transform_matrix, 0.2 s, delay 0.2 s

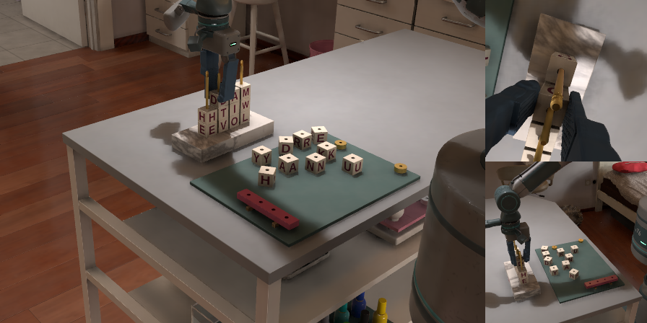R 740 61 118, 0 0 -100, 99 14 0, 29. Base. Camera -387 827 679, 70 -53 -47, -59 -81 2
matrix: -0.137 0.991 0.005 0.740 0.991 0.137 -0.002 0.061 -0.003 0.004 -1.000 0.118; gripper: 0.029
base: 0.000 0.000 0.000

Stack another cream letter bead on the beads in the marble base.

matrix: -0.138 0.990 0.004 0.741 0.990 0.138 -0.002 0.061 -0.002 0.004 -1.000 0.117; gripper: 0.044
